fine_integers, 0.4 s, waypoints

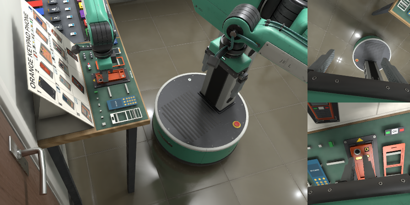R 577 -104 29, 1 2 -100, -36 -93 -2, 19. L 398 269 252, 0 0 -100, 0 -100 0, 110. Base. Camera 928 568 893, -40 -43 -81, -79 61 7
57677,-10357,2925,-30718,5670,-116,1942,39809,26933,25161,31409,6,-25,11000,0,0,0

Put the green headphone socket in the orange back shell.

58320,-10026,3856,-30709,5665,-130,1942,39815,26920,25164,31408,7,-21,11000,4,1,2
